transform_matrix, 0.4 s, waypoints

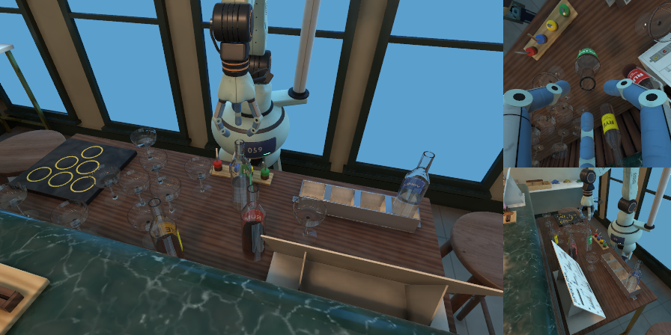R 355 -125 295, 0 0 -100, 98 -18 0, 49, tips 0 -33 146, 28 16 146, -28 16 146. Base. Camera 1004 -227 714, -75 16 -64, 21 98 -1
matrix: 0.183 0.983 0.002 0.355 0.983 -0.183 -0.003 -0.125 -0.002 0.003 -1.000 0.295; gripper: 0.049; thumb: 0.000 -0.033 0.146; index: 0.028 0.016 0.146; middle: -0.028 0.016 0.146
base: 0.000 0.000 0.000

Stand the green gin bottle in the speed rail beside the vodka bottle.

matrix: 0.183 0.983 0.007 0.355 0.983 -0.183 -0.009 -0.123 -0.008 0.009 -1.000 0.246; gripper: 0.040; thumb: 0.000 -0.029 0.146; index: 0.023 0.013 0.146; middle: -0.023 0.013 0.146
